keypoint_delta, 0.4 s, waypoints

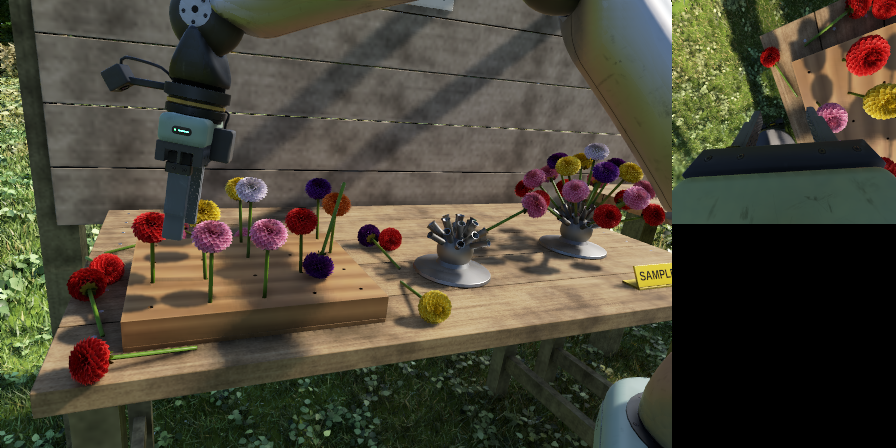R -167 167 491, -12 99 -8, -10 7 99, 63. Base. Camera 349, 2 30 95, 100 -8 0

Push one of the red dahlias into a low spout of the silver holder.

R392564426572513555509490536 B500500500
